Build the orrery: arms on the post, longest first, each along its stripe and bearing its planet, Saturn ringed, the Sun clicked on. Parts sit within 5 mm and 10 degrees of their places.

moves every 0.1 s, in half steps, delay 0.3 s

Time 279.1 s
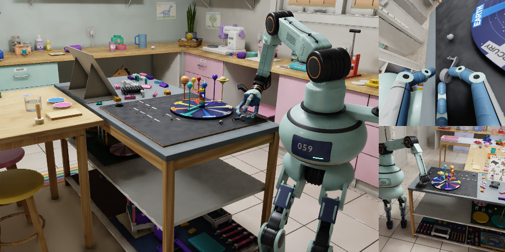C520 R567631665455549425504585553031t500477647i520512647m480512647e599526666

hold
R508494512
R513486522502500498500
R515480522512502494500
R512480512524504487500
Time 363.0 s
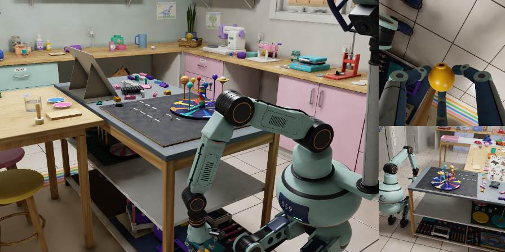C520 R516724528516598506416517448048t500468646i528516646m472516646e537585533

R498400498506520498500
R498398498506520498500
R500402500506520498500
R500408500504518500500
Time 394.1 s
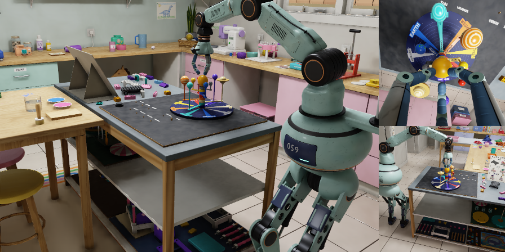C520 R518588702500600500461500592028t500478646i518511646m479512646e566508632

Ri496498500
Rt500504500i496497500m499500500
Rt500504500i496497500
hold
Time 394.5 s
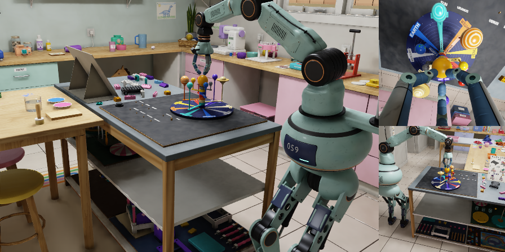C520 R518588702499600500461500592023t500484646i513508646m477513646e566508632

Rt500500501i499500499m501500500
Rt500510495i485492491m516491494
Rt500502500i499500500m503498500
Rt500501501i502501502m502499501
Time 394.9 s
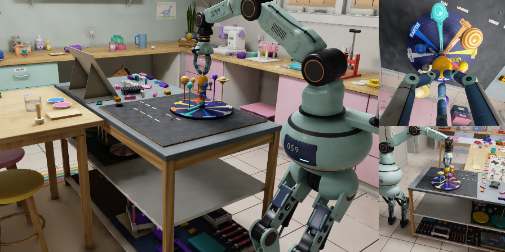C520 R518588702499600500461500592017t500488646i510505647m477513646e566508632

Rm499500503
hold
Rm504498500
Rm505497500
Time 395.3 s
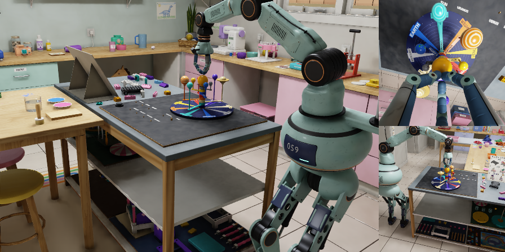C520 R518588702499600500461500592009t500490646i506504645m483510645e566508632

hold
Rm504498500
Rt500502499i498499499m505497499
Rt500500499i501500500m504498500
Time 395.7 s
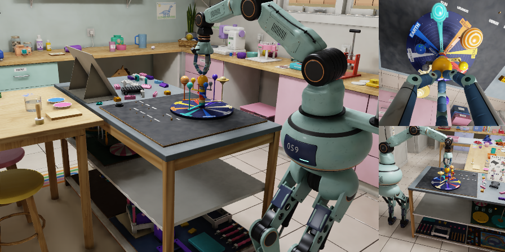C520 R518588702499600500461500592009t500490647i509505647m485508647e566508632

Rt500499500i501500500
Rt500499500i501500500
R500502498
R498506498
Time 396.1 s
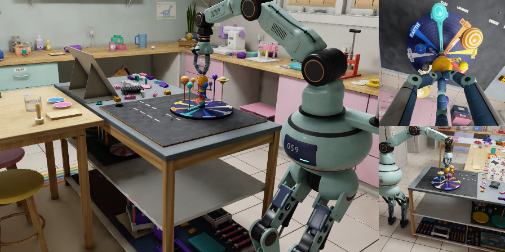C520 R518588702499600500461500592004t500491646i508505646m490506646e566508632

R498508498
R500510498
R500512500
R500516500
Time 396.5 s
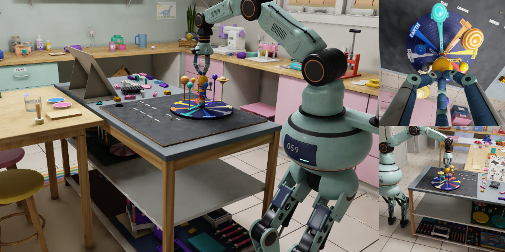C520 R518589702500600500461500592004t500490646i509505646m491505647e566508632

R498520498m499500501
R498522498
R500524498i499502501m498501501
Rm498501502
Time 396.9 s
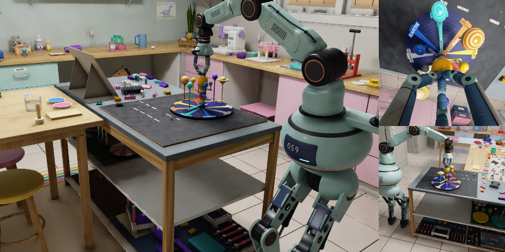C520 R518590702499600501461499592003t500490646i509504646m492504646e566508632

Rm499501501
Rt500506497i493497497m507496497
Rt500511494i487494492m513493492
R500524498t500513493i484492489m517491489
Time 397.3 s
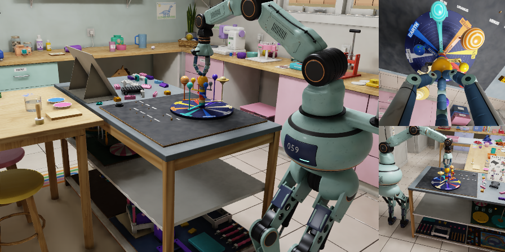C520 R518590702499600501461498592003t500490646i508504646m492505645e566508632

R500528498t500508495i487493492m514492492
R498532498498500498500t500504498i494497497m508495496
R498536498t500501500i497498499m504497499
R498540498
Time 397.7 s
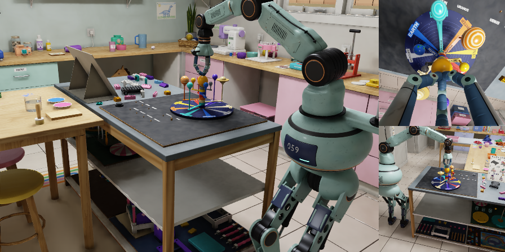C520 R518590702499600501461499592000t500494644i506504644m493505644e566508632

R498544498
R498546498
hold
R498548498
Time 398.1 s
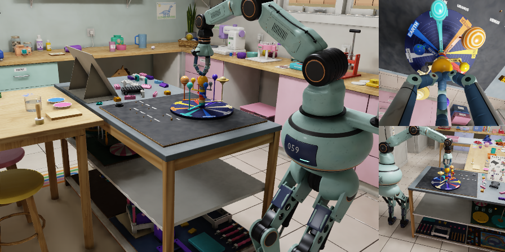C520 R518591702499600502461498592000t500494644i506504644m493505644e566508632

hold
hold
R498550498
R498552498
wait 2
R496544498
R498536498
R498524498
R498512498
R498500498
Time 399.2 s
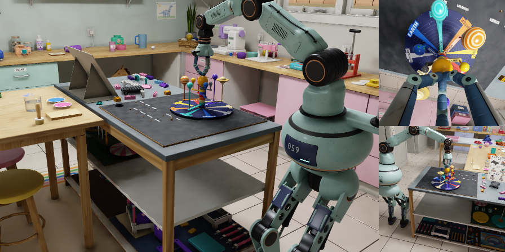C520 R518591702499600502461498592000t500494644i506504643m493505644e566508632

R498492498
R498490498t500503499i495497498m506496497
Rt500497502i502501502m498501502
hold
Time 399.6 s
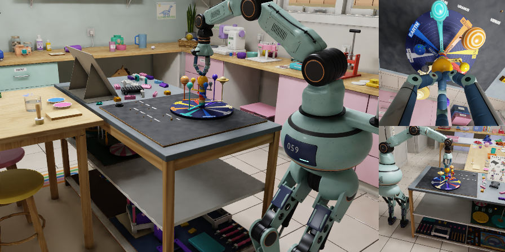C520 R518590702500600501461499592000t500493645i507504645m493505645e566508632

Rt500498501m498501501
Rt500494500i506504500m494503500
Rt500482500i516509500m485509500
Rt500473500i523514500m477513500
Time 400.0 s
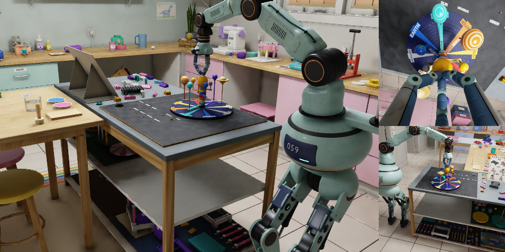C520 R518589702500600500461500592003t500490647i508504646m492505647e566508632

hold
hold
hold
Ri502501500
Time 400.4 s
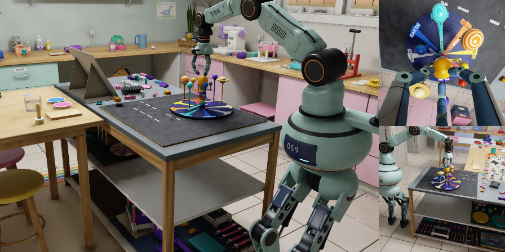C520 R518589702500600500461500592041t500470647i524514647m476514647e566508632

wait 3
R500510502
R500520502
R500528500
R500530500
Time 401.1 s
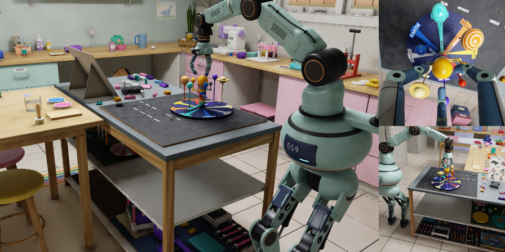C520 R518589702500600500461500592059t500462647i532519647m468519647e566508632

R502530500
R502524500
R500516500
R498508500
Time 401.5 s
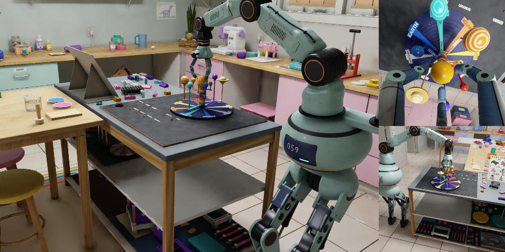C520 R518594702500600500461500592059t500462647i532519647m468519647e565509633

R500504500
hold
hold
hold
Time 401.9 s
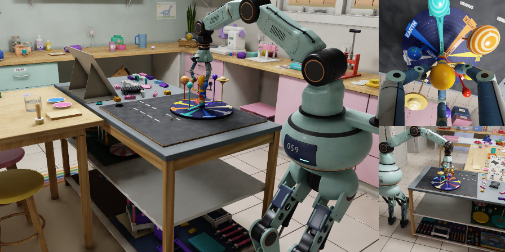C520 R518598702500600500461500592059t500462647i532519647m468519647e565511633

hold
Rt500505500i496497500m504498500
hold
Rt500505500i496497500m504497500
Rt500505500i496498500m504497500
Rt500505500i499500500m500500499
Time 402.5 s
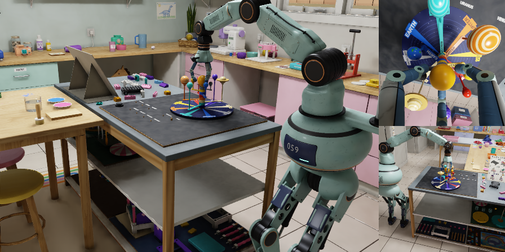C520 R518598702500600500461500592055t500464647i531518647m469518647e565511633

Rt500501500i498499500m502499500
Rt500505498i492496497m508495497
Rt500510496i485492495m515491495
Rt500513495i482489493m519489493
Rm518490493
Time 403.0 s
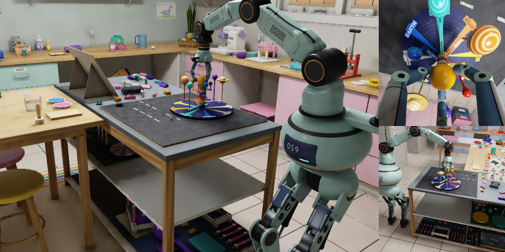C520 R518598702500600500461500592049t500469647i529516647m471517647e565511633

Ri483490493
Ri483491493
hold
hold
R500496500
R500494500
R500492500
R500490500
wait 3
R500496500t500506498i491495497m509495497
R500498500t500501500i499500500m501500500
R500500500t500498500i502501500m498501500
R500500500t500496500i503502500m497502500
Rt500494500i505503500m495503500
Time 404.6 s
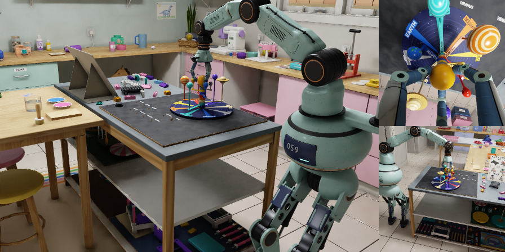C520 R518598702500600500461500592047t500469646i528515646m472516646e565511633

Rt500494500i504503500
Rt500496500
Rm499501500
hold
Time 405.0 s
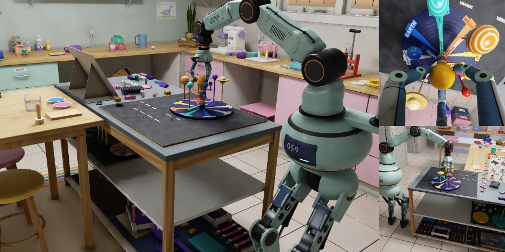C520 R518598702500600500461500592055t500465646i531517647m469518647e565511633

hold
R500482500
R500462498
R504444494
R510432488
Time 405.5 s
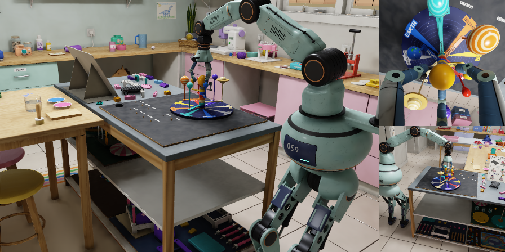C520 R518598702500600500461500592062t500461647i534519647m466520647e565511633

R521420476
R529414467
R533414463
R529426467
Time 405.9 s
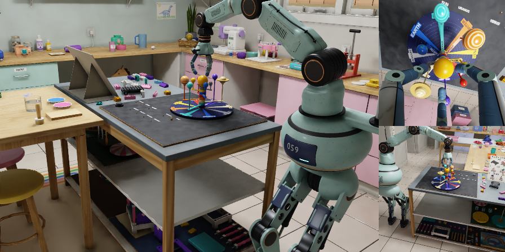C520 R519585700500600500461499592062t500461647i534519647m466520647e568502629

R521444476498500498500
R514458482
R510472488
R506486494
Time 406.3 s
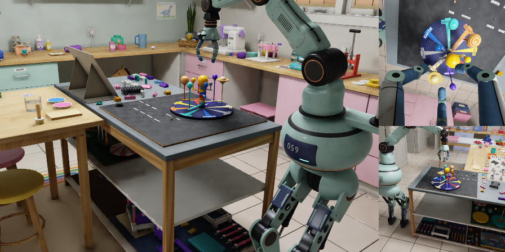C520 R525569694499600501461499592062t500461647i534519647m466520647e573492622

hold
R500500500
hold
hold
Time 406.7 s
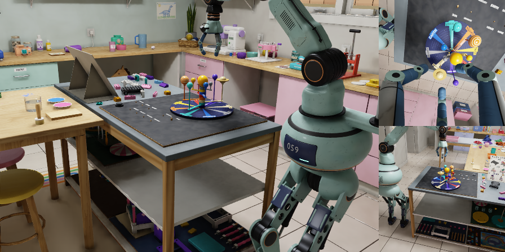C520 R528562691500600500461500592062t500461647i534519647m466520647e575488619

hold
hold
hold
hold
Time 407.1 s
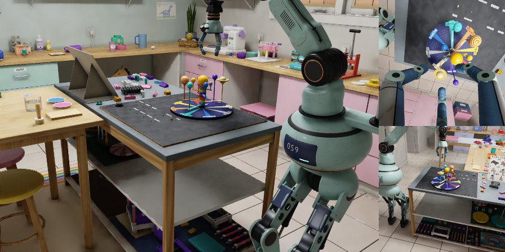C520 R528562691500600500461500592062t500461647i534519647m466520647e575488619

hold
hold
hold
hold
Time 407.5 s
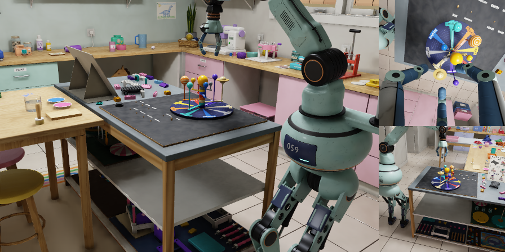C520 R528562691500600500461500592062t500461647i534519647m466520647e575488619

done
